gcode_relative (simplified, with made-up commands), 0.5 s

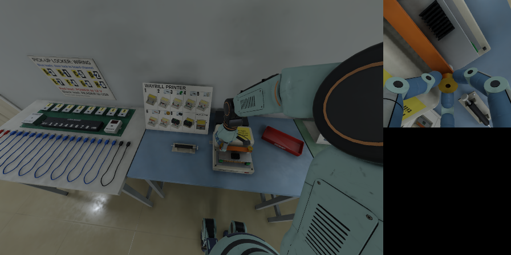R 402 89 131, 0 0 -100, -38 92 0, 19, tips 0 -16 146, 16 8 146, -16 10 146. Base. Camera 49 217 692, 63 6 -78, 9 -100 0

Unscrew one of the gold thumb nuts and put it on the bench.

G91 G1 X-0.8 Y-0.9 Z0.4 A0.1 B-0.1 C61.9 S4.3
